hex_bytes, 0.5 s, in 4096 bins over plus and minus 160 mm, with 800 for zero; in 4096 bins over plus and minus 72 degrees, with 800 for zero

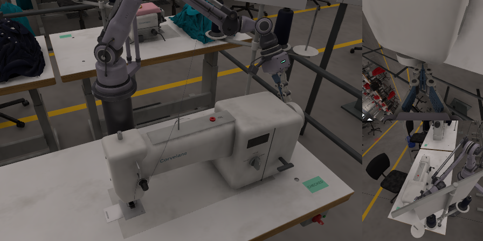R 337 536 794, 37 85 -38, -36 51 78, 0. Camera 741, 0 62 78, 100 -1 0

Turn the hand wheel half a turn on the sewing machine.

7FB5DF8056C17FB83FFFF
